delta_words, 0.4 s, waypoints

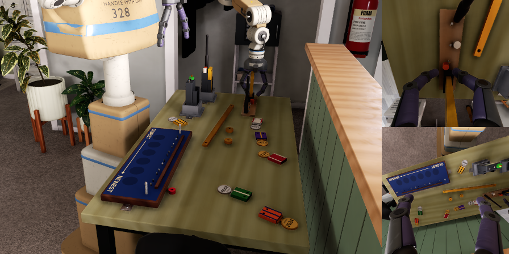R -49 200 1082, 0 100 0, 50 0 87, 126, tips 0 -74 146, 0 74 147. L 259 475 1381, 0 100 0, -99 0 12, 26, tips 0 22 146, 0 -21 147. Base. Camera 533, 0 42 91, 100 -1 0

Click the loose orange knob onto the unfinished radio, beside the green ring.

R right 0 tipaway 0 L down 26 near 1 tipaway 0 close 1t500500500i500500500 B500500500
